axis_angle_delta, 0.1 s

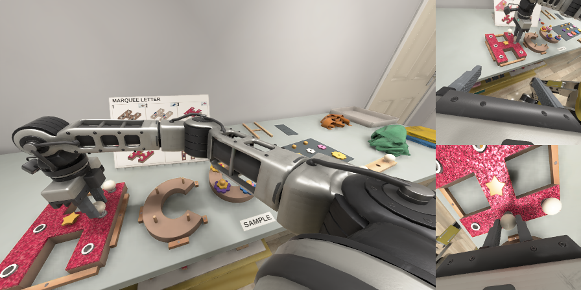R 496 -3 70, 0 -1 -100, 83 -56 0, 31. L 348 326 221, 41 -72 -56, -87 -50 0, 110. Base. Head -44 32. Camera 104 -63 405, 61 -59 -52, -70 -72 0

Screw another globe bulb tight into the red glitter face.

right rotation: 0.00 0.00 -1.00 6.5; gripper: 2.9
base: 0.0 0.0 0.0
head: -0.1 0.0
